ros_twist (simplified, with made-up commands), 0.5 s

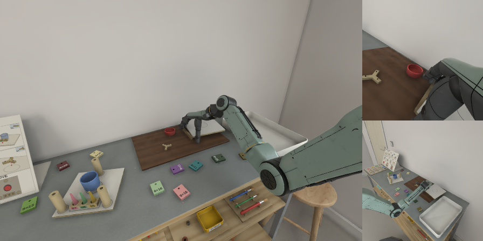R 733 41 37, 11 31 -94, 96 22 19, 115, tips 20 -13 148, 27 125 149, 5 126 150, -15 127 145. Base. Camera 77 376 500, 81 -36 -46, -43 -90 -5

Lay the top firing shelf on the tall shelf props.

twist: {linear: {x: 0.001, y: 0.002, z: 0.041}, angular: {x: -0.01, y: -0.01, z: -0.01}}
gripper: {position: 0.115}
thumb: {thumb_x: -0.003, thumb_y: -0.003, thumb_z: -0.001}
index: {index_x: 0.000, index_y: 0.000, index_z: 0.000}
middle: {middle_x: 0.000, middle_y: 0.000, middle_z: 0.000}
ring: {ring_x: 0.003, ring_y: 0.005, ring_z: 0.000}
cmd_vel: {linear: {x: 0.000, y: 0.000}, angular: {z: 0.000}}
